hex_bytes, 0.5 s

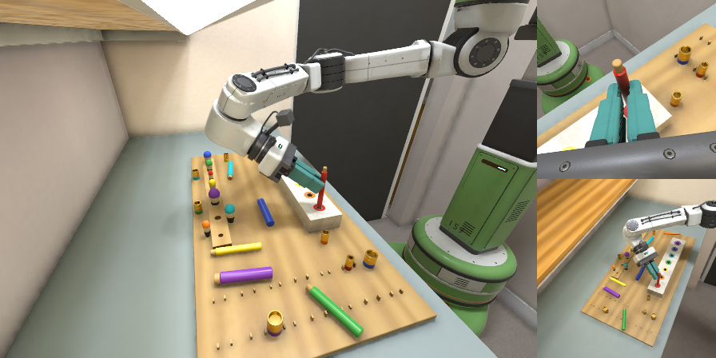R 104 265 432, 84 50 -21, -24 0 -97, 10. Camera 1293, 1 51 86, 100 -1 0

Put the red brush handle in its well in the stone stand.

6E480289E800800800FFF
